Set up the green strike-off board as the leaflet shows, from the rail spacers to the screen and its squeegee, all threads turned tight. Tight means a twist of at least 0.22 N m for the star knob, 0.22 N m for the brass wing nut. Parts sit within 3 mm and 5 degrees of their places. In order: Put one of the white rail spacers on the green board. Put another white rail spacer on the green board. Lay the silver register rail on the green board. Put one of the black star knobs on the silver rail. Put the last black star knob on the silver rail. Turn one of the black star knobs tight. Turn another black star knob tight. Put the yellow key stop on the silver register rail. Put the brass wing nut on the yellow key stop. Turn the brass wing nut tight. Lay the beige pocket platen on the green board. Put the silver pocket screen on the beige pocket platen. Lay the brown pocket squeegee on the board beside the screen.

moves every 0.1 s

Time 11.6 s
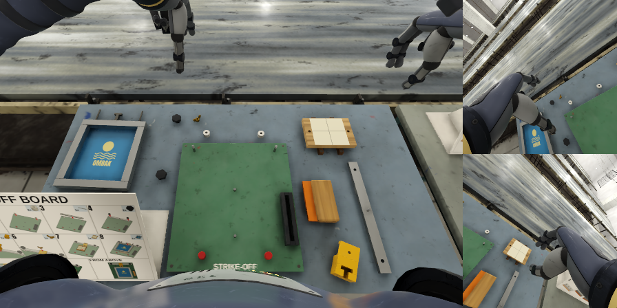C560 R582574334500600500497500600041t515518624i524574625m506575625r490540566l478539560e628507245 L478572350500600500497500400096t515512623i524395624m506394625r490460566l478461560e402549307 E502560

R510499501501501501500t500502500i500499500m500499500r500500499l501500500
R517500503501502501500i500501500
R524501503501503502500r500500501l500500501
R529502503502503502500m500501500
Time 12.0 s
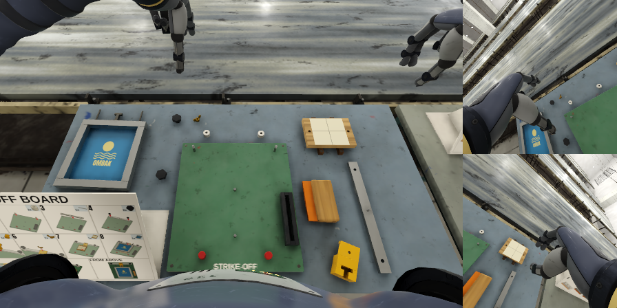C560 R591574336497600502501498600039t515520624i524574625m506574625r490540566l479539559e631512242 L478572350500600500497500400096t515512623i524395624m506394625r490460566l478461560e402549307 E502560

R534505503502503502500t500499500
R537509503501503503500e512527487
R537515502500502504500e512532488
R536522502500501505500e512538490
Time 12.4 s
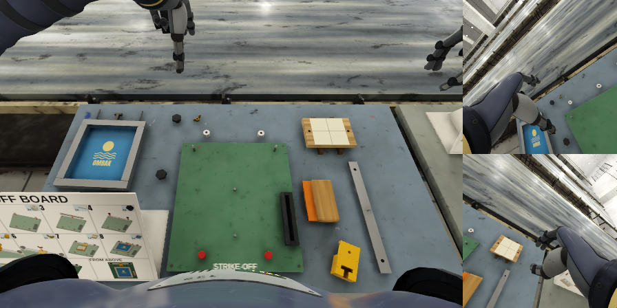C560 R607579337492600503505497600040t515519624i524574625m506574625r490540566l478539559e637524236 L478572350500600500497500400096t515512623i524395624m506394625r490460566l478461560e402549307 E502560

R533529502500500505500e511544492
R527537503500498505500e509550496
R518544505499496506500e506552503
R507549508498493506500e502552510
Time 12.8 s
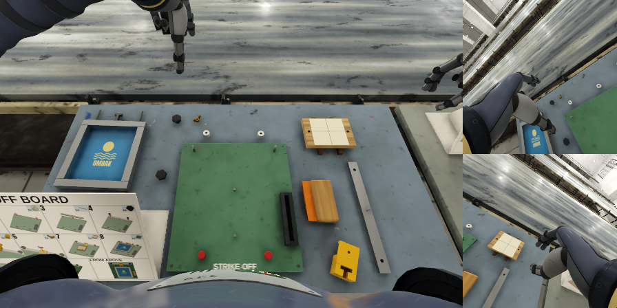C560 R616597339482598502500498600040t515519624i524574625m506574625r490540566l478539559e640546235 L478573350500600500497500400096t515512623i524395624m506394625r490460566l478461560e401548307 E502560

R495553511498490506500e497554515
R481553516499487505500e492554523
R469555518499484504500e487551529
R457551521500482503500e483545535
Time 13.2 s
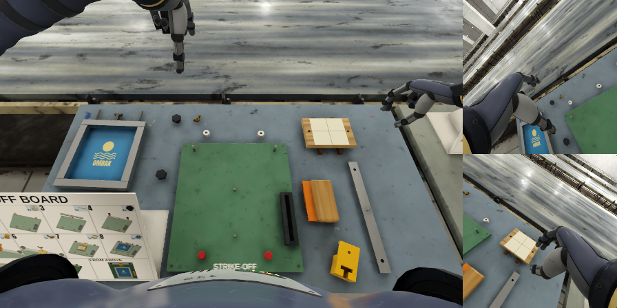C560 R606621346475597494478500598040t515519624i524574625m506574625r490540566l478539559e637570244 L478572350500600500497500400096t515512623i524395624m506394625r490460566l478461560e402549307 E502560

R447545523501479502500e478540540
R439539524502477501500e474533544
R434532524503476500500e471526545
R432525522504476498500e469519545
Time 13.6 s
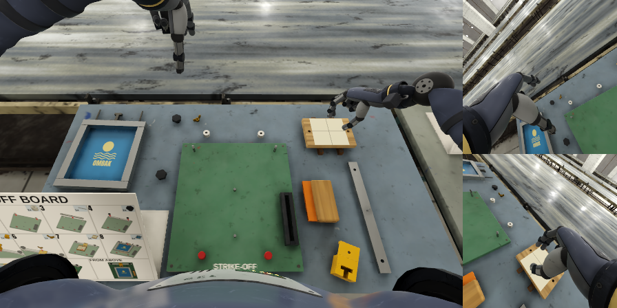C560 R579637356477597488445497584040t515519624i524574625m506574625r490540566l478539559e626585264 L478573350500600500497500400096t515512623i524395624m506394625r490460566l478461560e402549307 E502560

R432519519505475497500e468513544
R435513517506476496500e467507542
R439508515506477495500e467502539
R445504512507478495500e468499535
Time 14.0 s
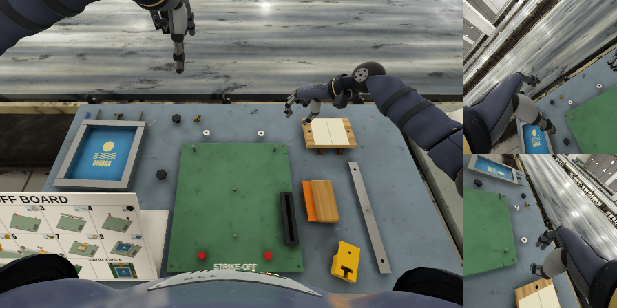C560 R551643363488599490418496557040t515519624i524574625m506574625r490540566l478539559e611589283 L478572350500600500497500400096t515512623i524395624m506394625r490460566l478461560e402548307 E502560

R451502510507480495500e471496530
R458499508506482495500e474492526
R466498507506485495500e477493521
R473498505505488496500e481494516
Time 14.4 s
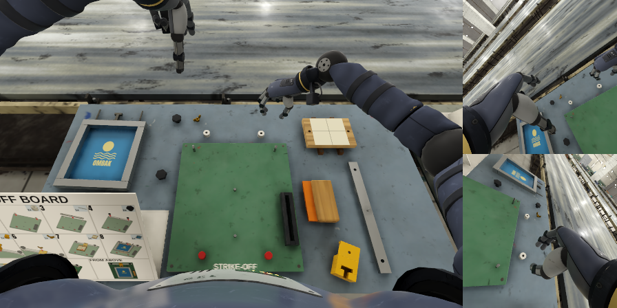C560 R534643367497600497406499534040t515519624i524574625m506574625r490540566l478539559e599586295 L478572350500600500497500400096t515512623i524395624m506394625r490460566l478461560e402548307 E502560

R480498503504491497500e486495512
R487498502503494498500e491496508
R493499501501497499500
hold
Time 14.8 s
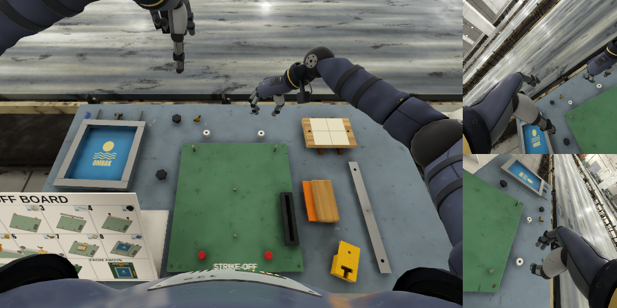C560 R529642368500600500404500526040t515519624i524574625m506574625r490540566l478539559e594584299 L478572350500600500497500400096t515512623i524395624m506394625r490460566l478461560e402548307 E502560

hold
R501506500
R500514500
R500523499
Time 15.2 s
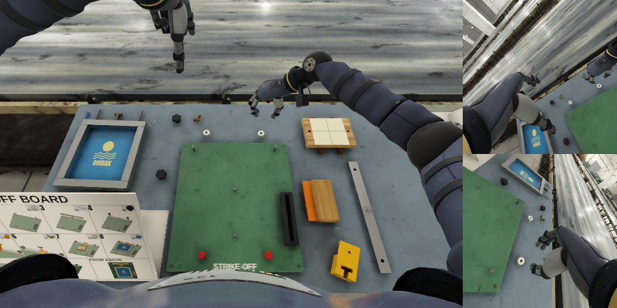C560 R529646368500600500404500526040t515519624i524574625m506574625r490540566l478539559e593586298 L478572350500600500497500400096t515512623i524395624m506394625r490460566l478461560e402549307 E502560

R500530499501499500500
R501533500
R500529500
R500518500
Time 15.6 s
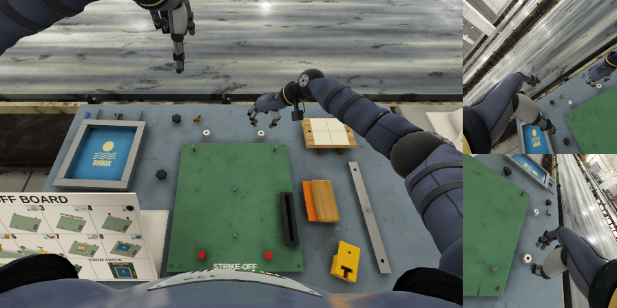C560 R529660368500600500403500526040t515519624i524574625m506574625r490540566l478539559e588591297 L478572350500600500497500400096t515512623i524395624m506394625r490460566l478461560e402548307 E502560

hold
hold
hold
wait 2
R500506500 L500510501500496500500t500492501i500511501m500508500
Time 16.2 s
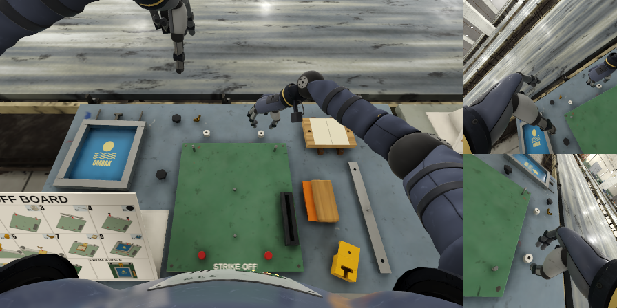C560 R529660368500600500403500526040t515519624i524574625m506574625r490540566l478539559e588592297 L478572350500600500497500400096t515512623i524395624m506394625r490460566l478461560e402548307 E502560

R499513499 L499522501500491500500t500488501i500515501m500512500
R499521499499501500500 L499537502500486500500t500488501i500514500m500512500
R499526500 L499548504500483500500t500488500i500511500m500512500
R500523500 L500554505500483500500t500487500i500512500m500512500
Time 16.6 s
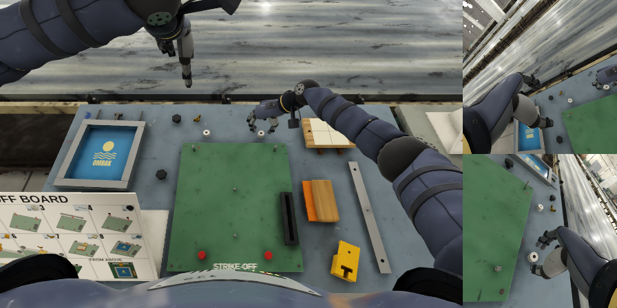C560 R529669368500600499404500526040t515519624i524574625m506574625r490540566l478539559e583595297 L477588352500600500516500401075t515499624i524411625m506407625r490460566l478461560e404556308 E502560

R500514500t500504500i500496500m500496500 L500555504501486501500t500487500i500513500m500512500e510524502
R500506499t500512500i500488500m500488500 L501554503503491501500t500488500i500511500m500512500e508522500
Rm500488500 L502552502505496501500t500491500i500505500m500510500
Rt500511500i500488500m500488500 L502551502506502501500t500497500i500502500m500505500
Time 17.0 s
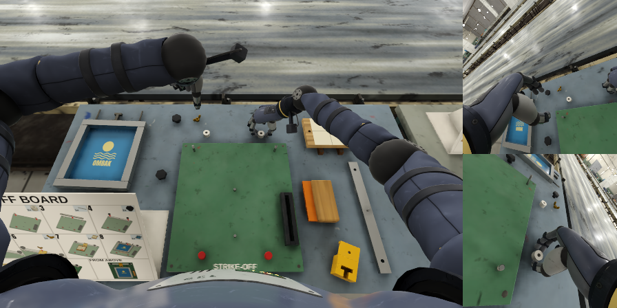C560 R529673368500600499404500526021t515528624i524565625m506565625r490540566l478539559e581597297 L478612353499600504531504405045t515484624i524425625m506422625r490460566l478461560e407567308 E502560

R500500500i500495500m500495500 L501550503506507502500t500498500m500503500
Rt500500499i500499500m500499500 L500549507505513501500i500502500l501500499e493517490
Rt501510496i499496498m499496497r500500499l501500499 L500548511504518500500t500492499i500505499m500505499r500500498l501500498e492513490
Rt502520493i498491497m499491495r500500497l501500497 L500547516501521500500t500498500i500501500m500501500r499500500l501500500e492510491
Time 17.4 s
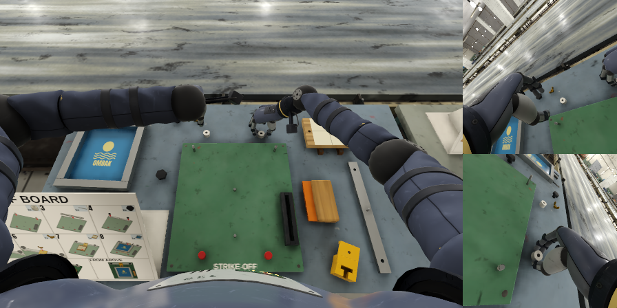C560 R529673368500600500404500526018t515529624i524562626m506562626r490540566l479539559e581597297 L478634357498599511513511401040t515481624i524427625m506426625r490460565l479461559e405576304 E502560

Rt503527490i498488495m499488494 L501546520497522500500i500499500r500500501e497508495
Rt502525491r500500497 L501544524494521500500l500500501e504506500
Ri498487495m500487494r500500497l501500497 L502541524493519500500e511504505
Rt501521492i498489496m500488495 L502532519495514500500
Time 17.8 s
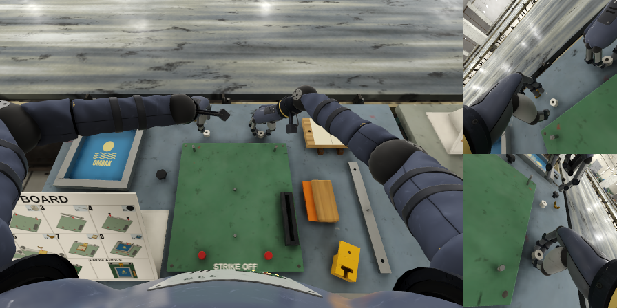C560 R529673368500600500404500526014t516532624i524561625m506561625r490540562l479539556e581597297 L479654366500600503482503402039t515480624i524426625m506426625r490460566l479461560e407579304 E502560

Rt501516495i498491498m500491497r500500497 L501522513497508500500
Rr500500497l500500498 L500511507498504500500
Ri498491497l500500498
Rm500490496r500501497l500501498
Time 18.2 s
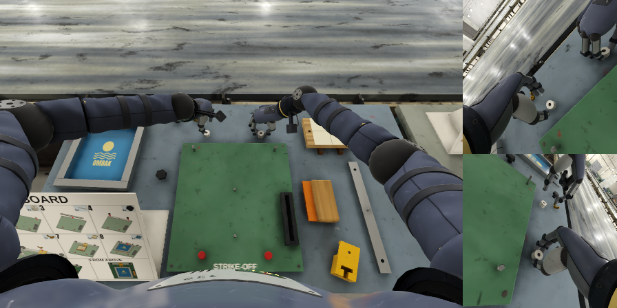C560 R529673368500600500404500526015t516531624i524561626m506561625r491540559l479539553e581597297 L479660369499600499474499403039t515480624i524426625m506426625r490460566l479461560e411580305 E502560

R500500500
R500497500 L500500500
R500494500t501518494m500491496r499501499l500501499
R500489500
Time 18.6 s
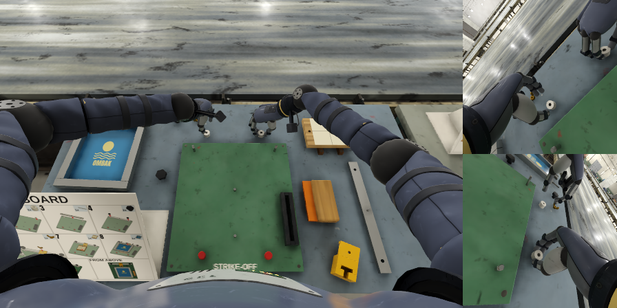C560 R529671368500600500404500526015t515531624i524560625m506561625r490541557l479540552e582596297 L479660369500600500474499403039t515480624i524426625m506426625r490460566l479461560e410580305 E502560

R500484500e511492501
R500485500r500501499l500501499e510492502
R500489500e506495501
R500495500500500501500
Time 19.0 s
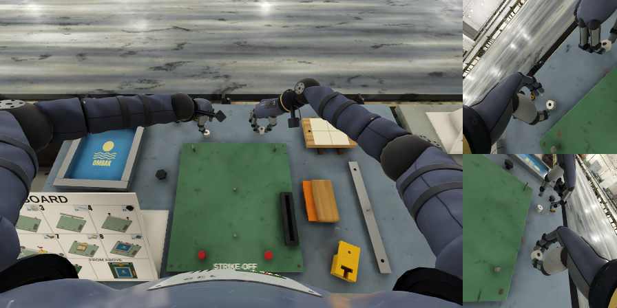C560 R529665368500600500404500526014t515531624i524560625m506561625r490542556l478542551e585594297 L479660369500600500474500403039t515480624i524426625m506426625r490460566l479461560e410580305 E502560

R501498500
hold
hold
R502496496 L500506499
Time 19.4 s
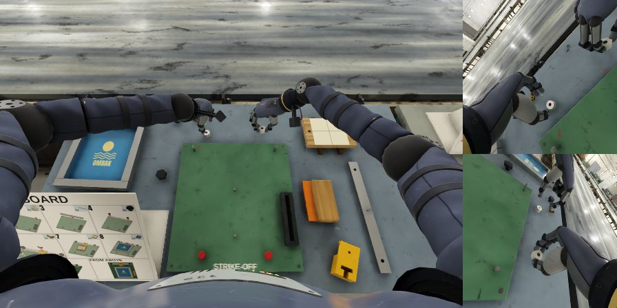C560 R529665368500600500404500526014t515531624i524560625m506561625r490542556l478542550e586594297 L479660369500600500474500403039t515480624i524426625m506426625r490460566l479461560e410580305 E502560

R504492491 L500513499
R509486483 L500521499501500499500
R513481476 L500526499
R515482474t501518494i498491497r500501500 L501522499
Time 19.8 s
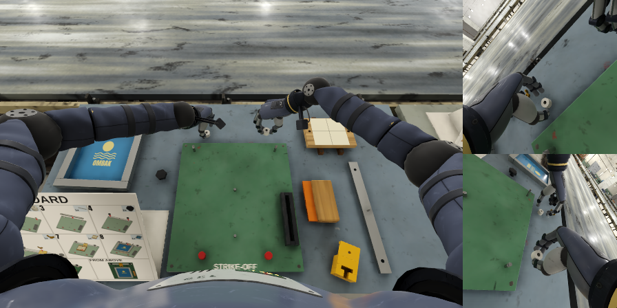C560 R533659361500600500404500526014t515531624i524560625m506561625r490542556l478542550e597592292 L479669369500600500474500403039t515480624i524426625m506426625r490460566l479461560e413585304 E502560

R514487475t502521492i498490496m499489495 L501513499t500495500i500504500m500504500
R512494476t502524491i498489496m499488494 L499506499t500488500i500512500m500512500
R511500478t502525491i498488496m499487494 L499502500t500488500
R508503486500499501500t502521492i498489496m500489495 Lt500488500i500512500m500512500
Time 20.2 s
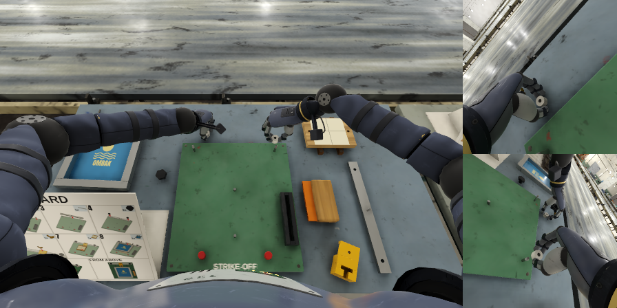C560 R538656351500600500404500526014t515532624i524560625m506561625r490543556l478542550e608591284 L479673369500600500474501403021t515471625i524435625m506435626r490460566l479461560e414587303 E502560

R504505493t501516495i498492497m500491496 Lt500497499i500502499m500502499
Lt501489496i499504498m500505497r500500498l500500498
Lt502479491i498507496m500509494r500500497
R500500500 Lt502475490i498510496m500512494l501500497
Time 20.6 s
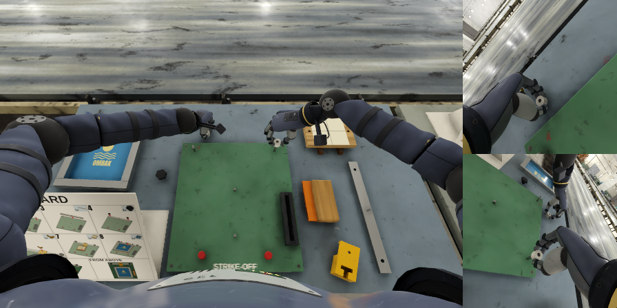C560 R539657349499600500403499526014t515531624i524560625m506561625r490543556l478542550e609591283 L479673369500600500474501403015t516468624i524439624m506437625r490460565l479461558e414587303 E502560

Lt501480493i499509497m500512495r500500497
Lt500486495i499507498m500510496r500500497l501499497
Lr500500497
Lr500500497l500500498
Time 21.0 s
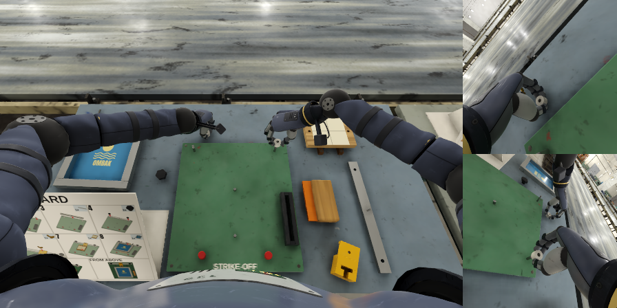C560 R540657349499600500403499526014t515531624i524560625m506561625r490543556l478542550e609591283 L479673369500600501474501403015t515468623i524439624m507437625r490460561l479460555e414587303 E502560

Lr500500497l500500498
hold
Lr500499498l500499498
hold
L500499500
L500497500r499499499l500499499
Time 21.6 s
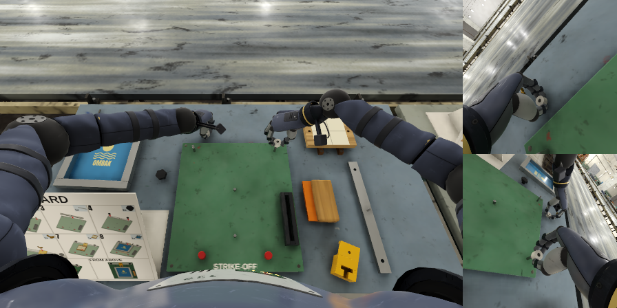C560 R540657349499600500403499526014t515531624i524560625m506561625r490543556l478542550e609591283 L479673369500600500474501403015t515468623i524439624m507437625r491459558l479459552e414587303 E502560

L500494500
L500489500e497491504
Re501497502 L500484500i499506498r500499499l500499499
Rt502517494 L500485500
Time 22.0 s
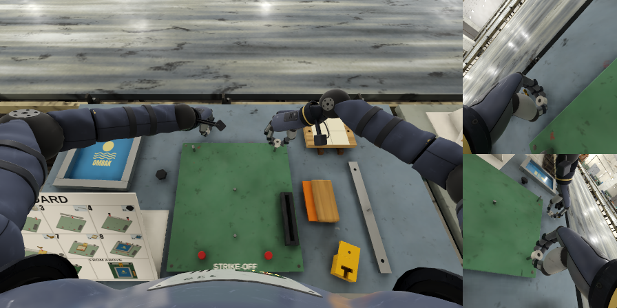C560 R539657349499600500403499526014t515531624i524560625m506561625r490543556l478542550e609591283 L479668369500600501474501403015t515468623i524439624m507437625r490459557l478458552e412584304 E502560

L500489500
hold
hold
L500500500
hold
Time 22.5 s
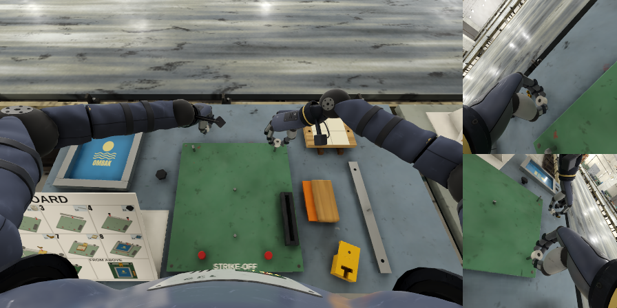C560 R539657349499600500403499526014t515531624i524560625m506561625r490543556l478542550e609591283 L479665369500600500474501403015t515468623i524439624m507437625r490458556l478458551e411582304 E502560

L500499499
R500501499500500501500 L498496495
R500502499501500502500 L495491491
R500503499 L492485483
